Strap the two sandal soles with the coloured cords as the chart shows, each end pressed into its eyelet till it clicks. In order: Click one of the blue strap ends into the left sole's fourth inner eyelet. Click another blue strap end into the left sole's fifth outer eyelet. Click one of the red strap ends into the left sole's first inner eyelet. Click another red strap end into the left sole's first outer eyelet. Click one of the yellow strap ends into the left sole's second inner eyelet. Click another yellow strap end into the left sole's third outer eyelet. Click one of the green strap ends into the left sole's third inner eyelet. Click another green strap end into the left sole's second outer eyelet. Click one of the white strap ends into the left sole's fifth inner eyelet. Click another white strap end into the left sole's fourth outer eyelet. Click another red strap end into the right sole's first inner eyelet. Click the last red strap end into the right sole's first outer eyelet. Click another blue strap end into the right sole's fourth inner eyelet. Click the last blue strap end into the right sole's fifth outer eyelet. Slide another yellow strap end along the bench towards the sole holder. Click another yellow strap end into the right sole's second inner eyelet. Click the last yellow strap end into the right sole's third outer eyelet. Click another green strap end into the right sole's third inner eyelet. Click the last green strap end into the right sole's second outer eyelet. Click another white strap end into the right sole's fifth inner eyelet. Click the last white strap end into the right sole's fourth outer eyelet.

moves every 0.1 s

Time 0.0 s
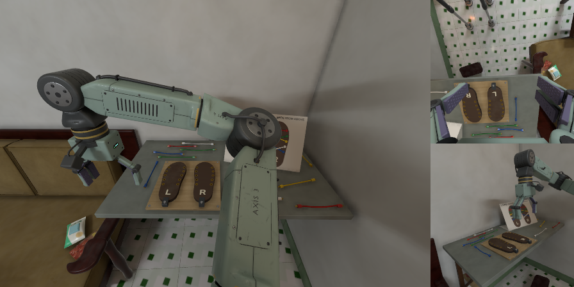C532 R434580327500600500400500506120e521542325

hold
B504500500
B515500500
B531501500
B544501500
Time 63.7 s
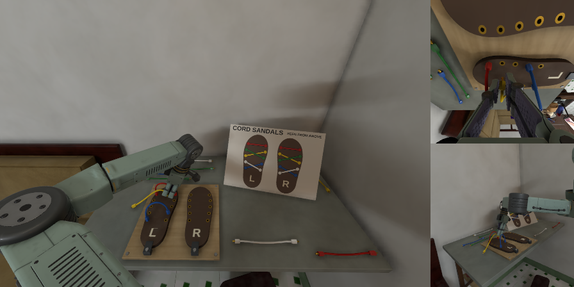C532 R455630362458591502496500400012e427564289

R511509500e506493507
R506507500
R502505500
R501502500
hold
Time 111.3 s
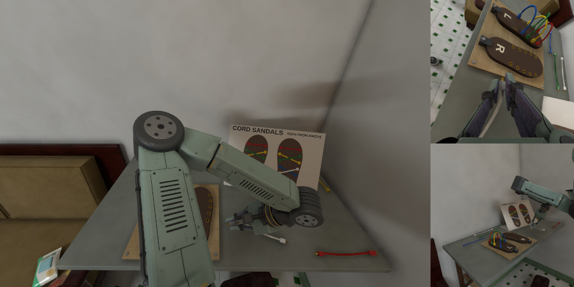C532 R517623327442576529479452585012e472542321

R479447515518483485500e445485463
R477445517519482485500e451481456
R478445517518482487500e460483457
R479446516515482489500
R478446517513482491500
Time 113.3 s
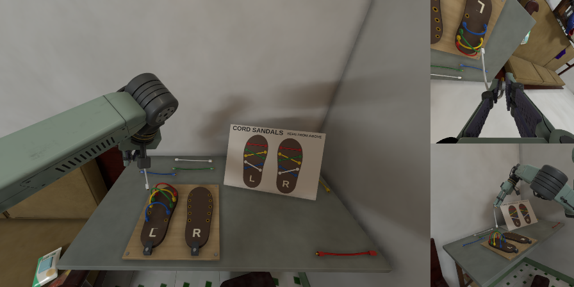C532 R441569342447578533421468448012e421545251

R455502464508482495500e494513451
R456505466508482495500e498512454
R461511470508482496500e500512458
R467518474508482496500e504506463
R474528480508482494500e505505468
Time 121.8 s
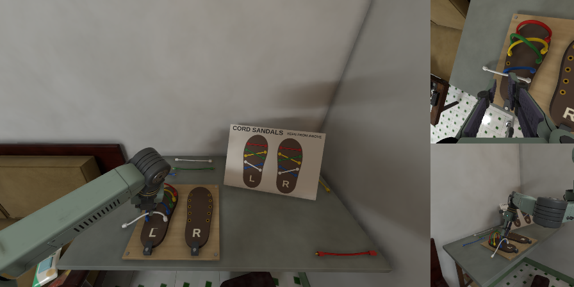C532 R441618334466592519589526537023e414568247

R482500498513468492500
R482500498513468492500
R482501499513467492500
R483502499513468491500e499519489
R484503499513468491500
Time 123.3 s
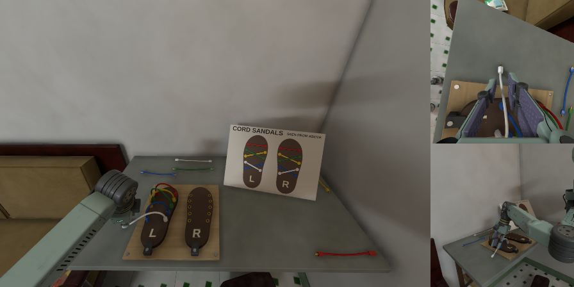C532 R423631333470592525484470594023e415593233

R500500500
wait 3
R496506501
R492512501
R488519502
R486522503
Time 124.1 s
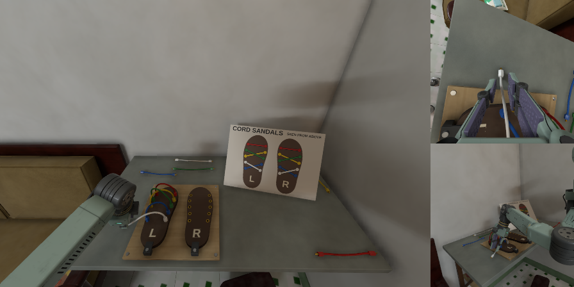C532 R421635333470592524484470594023e415595232

R487521503
R490515503500500500500
R494510502
R497505501
R499502500
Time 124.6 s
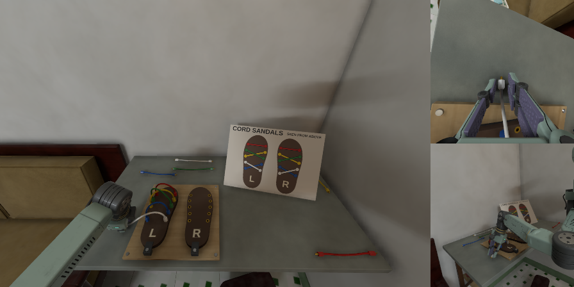C532 R415643335470592524484470594023e416599232

hold
hold
R500500500500500500477
hold
hold
hold
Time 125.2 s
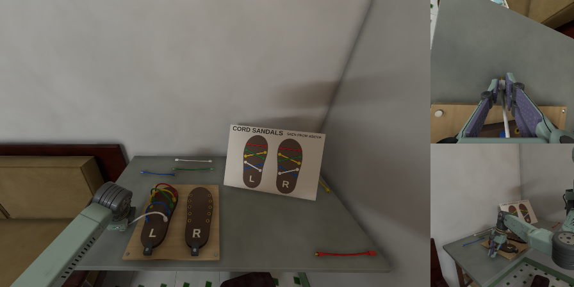C532 R415644335470592524484470594014e416599232

hold
hold
hold
hold
hold
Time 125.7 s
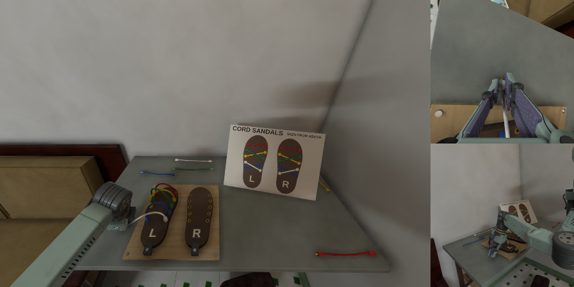C532 R415644335470592524484470594012e416599232

hold
R501495501
R503489501499501499500
R507479503497502495500
R509470505495504490500
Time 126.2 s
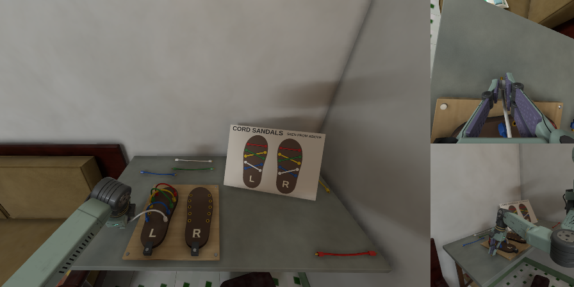C532 R417639335473593523485472595012e415596234

R512462508493506485500
R514461511491507482500
R517469516491508481500e497472533
R520481520492509480500e500477534
R523499519492509480500e501493533
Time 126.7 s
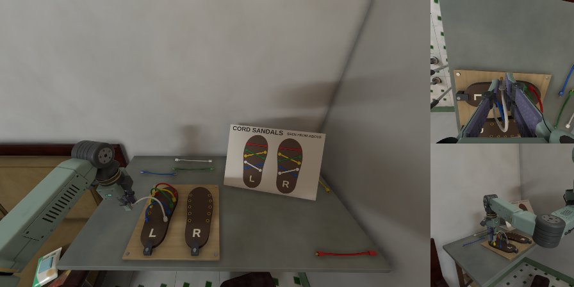C532 R425622342507599510492491599012e413584249

R524515516493508480500e503501527
R520525509495506483500e502509516
R514526503497504488500e502515508
R509522500499502494500e501516502
R505511500e501508500
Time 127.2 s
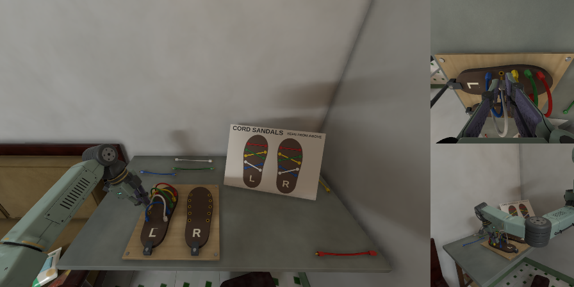C532 R434632347534594500501500600012e415588258

R502505499500500500500
hold
hold
hold
hold
hold
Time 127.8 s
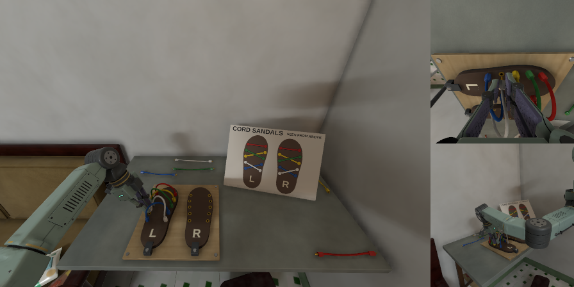C532 R435634347534594500501500600012e415590258

R500501500501500500500
R500503499503500500500
R500504499503500500500
R500504499502500500500
R500505500
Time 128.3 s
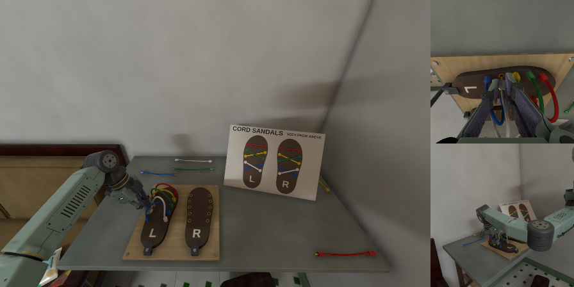C532 R435635346534594503501496600012e414592255

R500505500
R499505500
R497504500
R495503500
R493503500
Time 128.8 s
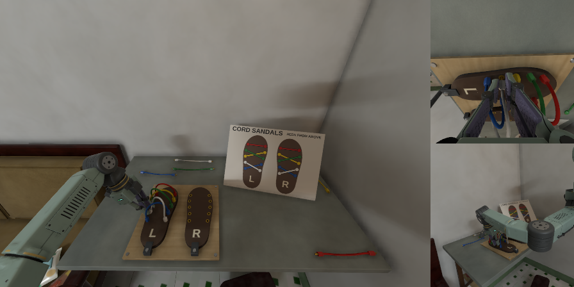C532 R434636347535594503502496600012e414593255

R492503501
R493503501
R495503501
R496504501
R497505501
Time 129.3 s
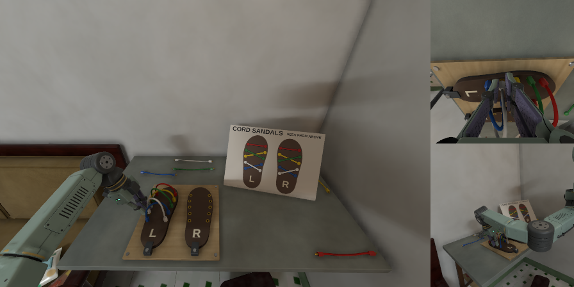C532 R432637347535594503502496600012e414593256

R499506501
R499508501
R499508501
R499509501
R499510501
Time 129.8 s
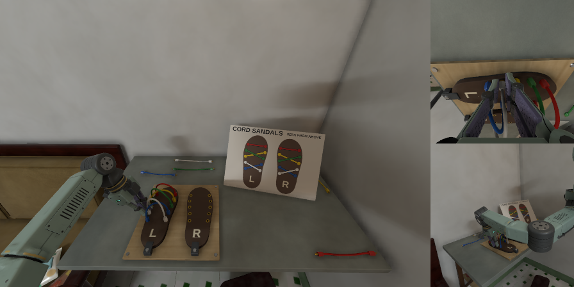C532 R432638347535594503502496600012e414593256

hold
hold
R500504501
R500502501
R500499501
R500498501500500501510
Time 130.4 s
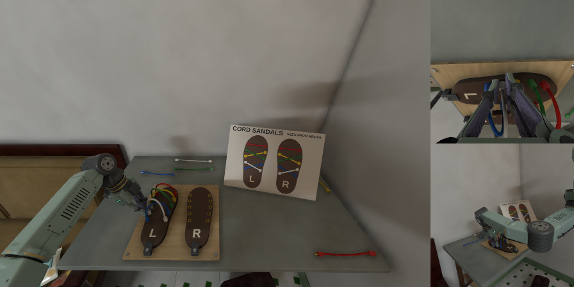C532 R432638346534594503502497600012e415593255

R500498501500500500508
R500498501501500500500
hold
R499499500
R497497500
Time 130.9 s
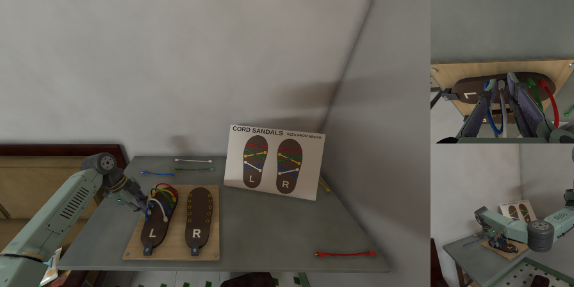C532 R432637347534594503502496600020e415593255

R494492500
R490483500
R488473499500501500503
R495462498502508499500
R505455498504516498500e500470505
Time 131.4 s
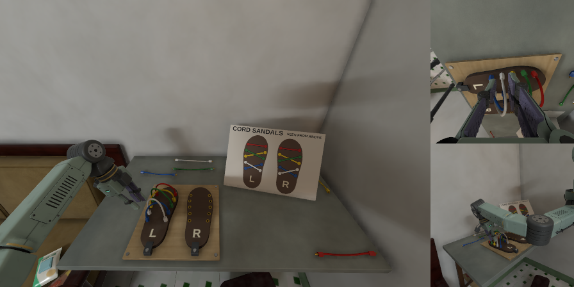C532 R428623346535594503510494599023e414586256

R521457497505521498500e500468503
R535466495506523497500e501472500
R549479493507523497500e500483499
R557494491507522496500
R560499491507522496500
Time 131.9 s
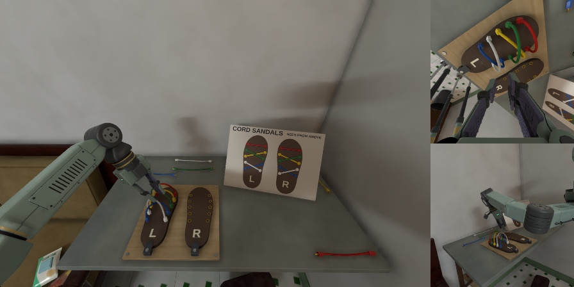C532 R452611343539592498549481585023e414576257

R562501490507523495500
R563501490507522495500
R564501491507522495500
R563500491508522495500
R563500491508522494500
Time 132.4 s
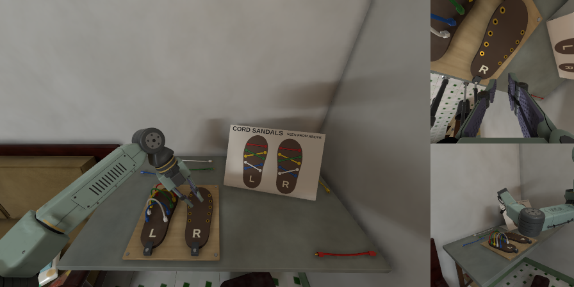C532 R483611339544590494575467558023e416581265

R562501491508521494500
R564501490509522494500e511514533
R563501490509521494500e514514536
R563500491509521494500e517513539
R564500491509521493500
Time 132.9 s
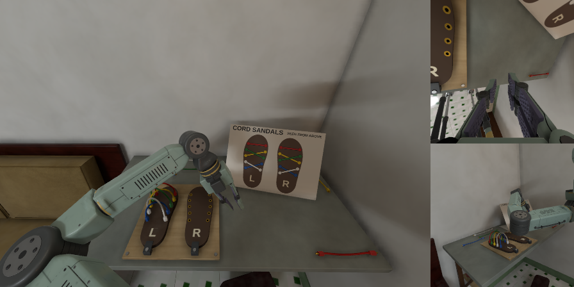C532 R520610333549586489587452513023e422586284

R564501491510521493500
R563501491510520493500
R563500491510520493500
R562500491510520492500
R563501491511520492500
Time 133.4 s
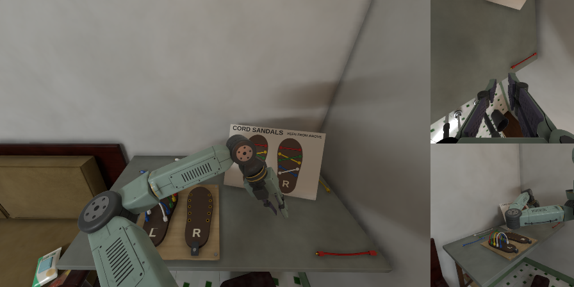C532 R555610328554582484577444470023e438588307

R563501491511520492500
R562501491511519492500e546506534
R564501491512519492500e549507532
R564501491512519491500
R564501492512519491500
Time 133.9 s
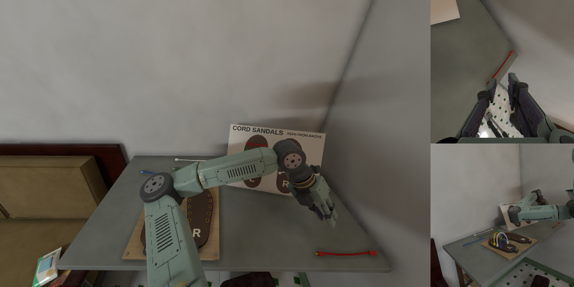C532 R589611323559578480551445434023e464590326

R563501492512518491500
R558508492513518491500
R551518493513518491500
R538533496513518491500
R528546498513517490500
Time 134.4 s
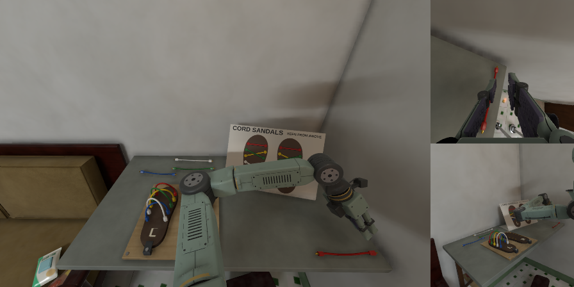C532 R615621320563574476516458410023e488595334

R519549499510513492500
R514544498507509495500
R509530499504504497500
R505517499
R502507500
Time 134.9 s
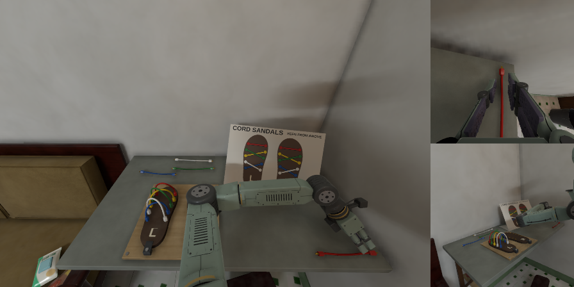C532 R621638319565572475502466406023e492607331

hold
hold
hold
R506502500
R513505499
R519509498
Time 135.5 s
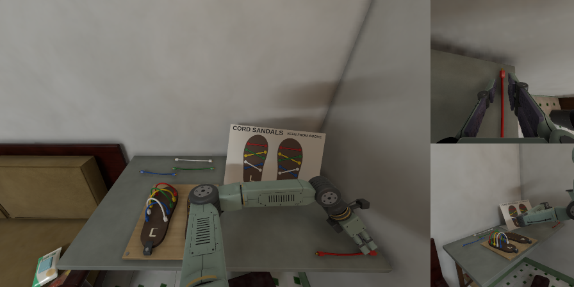C532 R624639319565572475503466406023e495607332

R520512498500501501500
R516511497
R510509497
R506506498
R503504499
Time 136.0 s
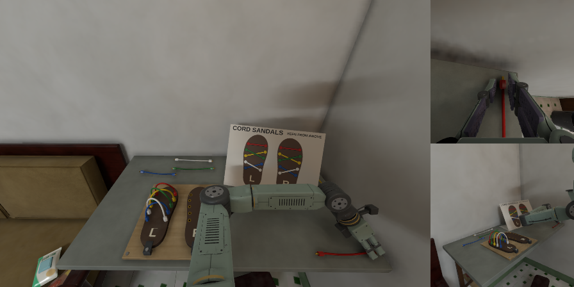C532 R631644318564573475502466406023e502609332

R501502499
hold
hold
R500501499500500500477
hold
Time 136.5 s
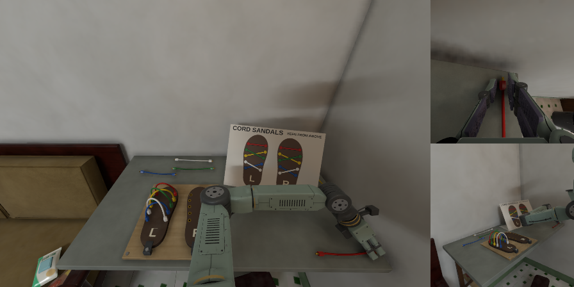C532 R632644317564572475502466406018e502609332

hold
hold
R500500501
hold
hold
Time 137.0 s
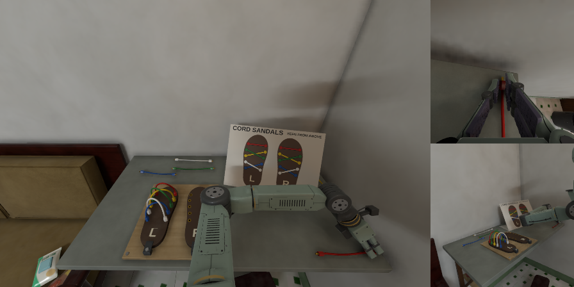C532 R632644317564572475502466406012e502609332

hold
hold
hold
R500498500
R498496501
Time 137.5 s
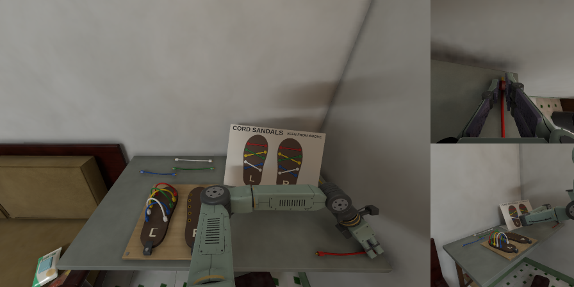C532 R632644317564572475502466406012e502609332

R492492503
R486490505499498500500e486499500
R479487508493491504500e482497500
R472484511487484508500
R465483514484479510500
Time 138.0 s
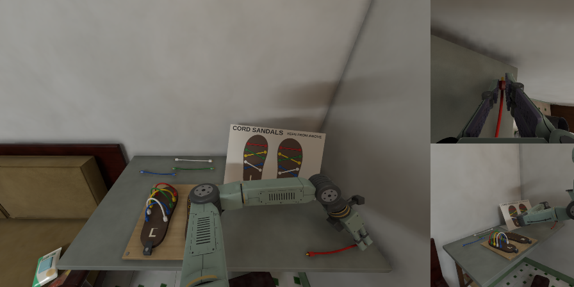C532 R620637321563574477521455413012e494607332

R457482517482475511500
R452484519481474512500
R449486521480474512500
R447488521480473512500
R446490521482472511500
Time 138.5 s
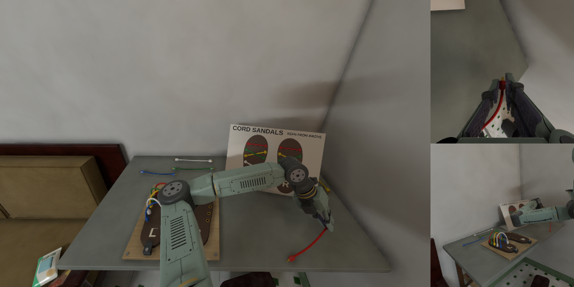C532 R594629332559579480566440455012e473600328

R446493522482471511500e460490485
R446495522482472511500e462492483
R446496522482472511500
R446496522483471510500
R446497521484471510500
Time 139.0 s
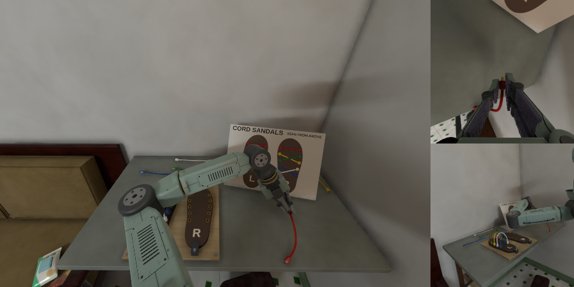C532 R564627343554583485584449516012e452594318

R446497521484471510500
R445496522484470509500
R446496522485471509500
R445496523485470509500e478485479
R447497521486470508500e481486480
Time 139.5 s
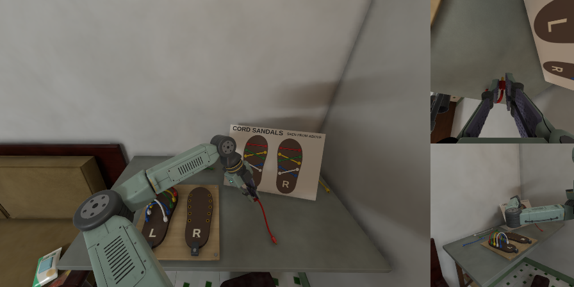C532 R534625355548587488565474572012e437587306

R447497520487470508500e481483480
R445496520487469508500e484483481
R447495519487470507500
R448495517489473506500
R450496514494484504500
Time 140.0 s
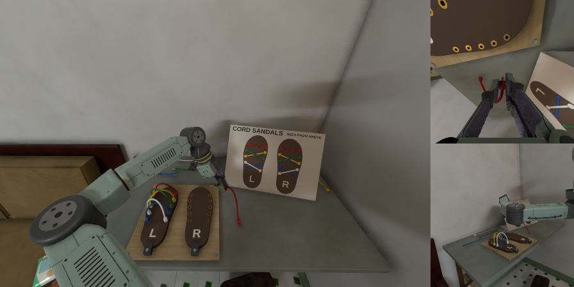C532 R505623364542590492520499598012e429578296

R450497513
R452501510
R455505508
R462510506
R467514505
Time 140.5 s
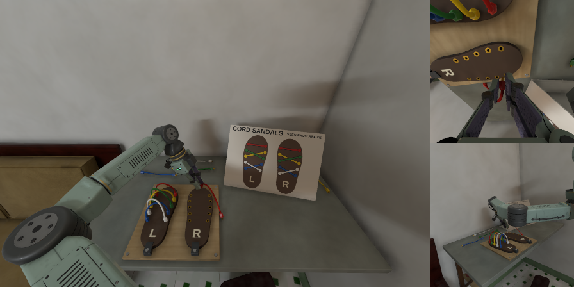C532 R481625368542590492518500598012e425579289

R474516504e497511495
R480517504
R487515502
R492512501
R495508501
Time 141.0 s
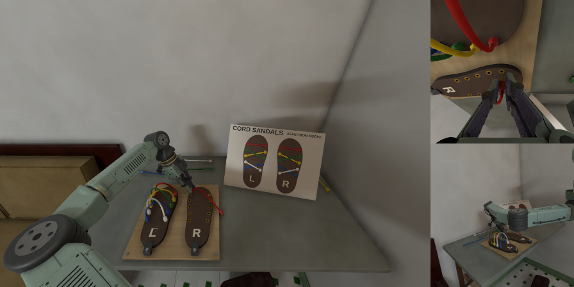C532 R473632370542591492518500598012e424583287

R497505501
R499502500
hold
hold
hold
R500501500499500500500
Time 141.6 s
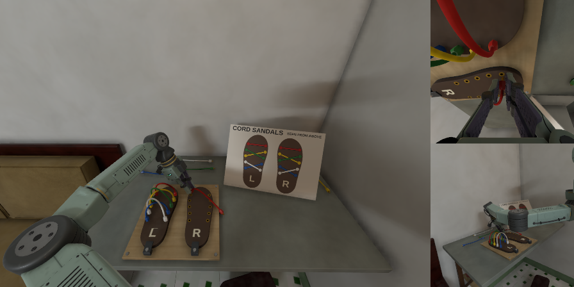C532 R472633370542591492518500598012e424584287

R501503500498500500500
R501505499497500500500
R501505499
R500504500
R500505500
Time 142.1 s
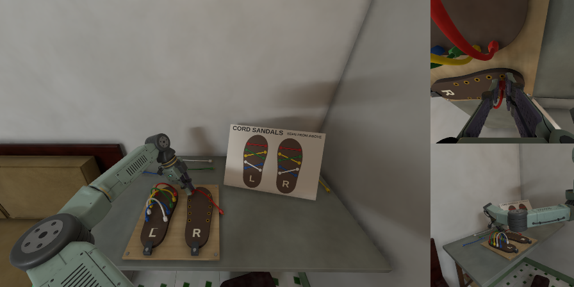C532 R472636370542590490518503598012e424584288

R499505500
R497504501
R495504501500500501500
R494503501
R493503502
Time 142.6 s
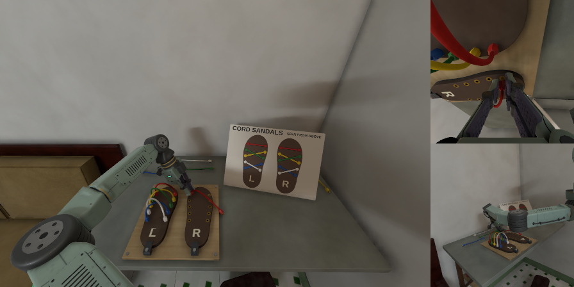C532 R471636370542590490518503598012e424585289

R493503502
R494503501
R496504501
R497505500
R499506500
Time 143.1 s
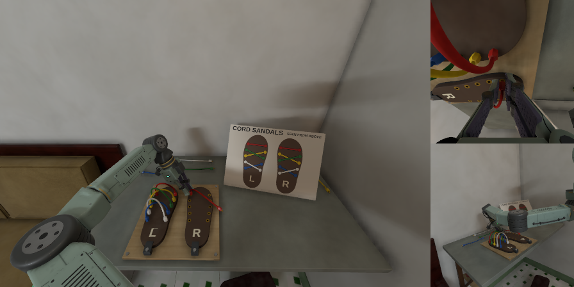C532 R470637370542590490518503598012e424585289

R499507500
R499507500
R499509500
R499510500
hold
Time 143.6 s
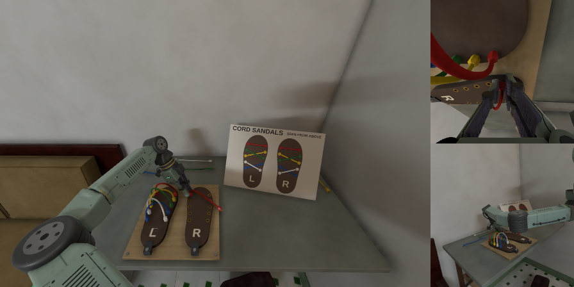C532 R470638370542590490518502598012e424586288

hold
R500504500
R500501501
R500499501
R500498501500500501510
R500498501500500500508
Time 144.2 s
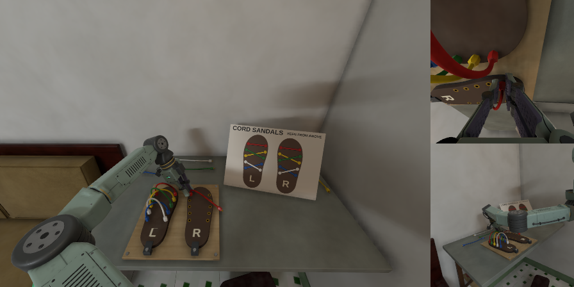C532 R470638370541590489518503598013e424585288

R500498501
hold
hold
R497497501
R493493501
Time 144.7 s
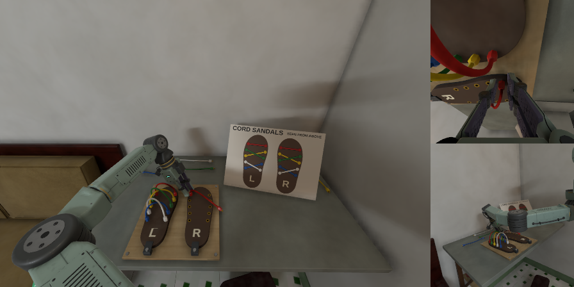C532 R469637370541590489518503598020e424585289

R488487502
R485482503501502500503
R489479503505512500500
R496480501509524500500
R502481499511531499500
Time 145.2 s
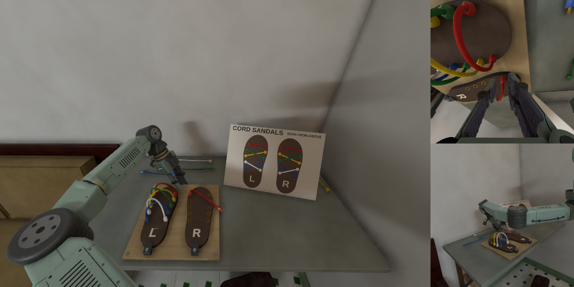C532 R464628372540591489536496593023e425580290

R507482498511534498500
R510482498511536498500
R510484498511535498500
R512488496510535498500e505489507
R515492495510535497500e504490505
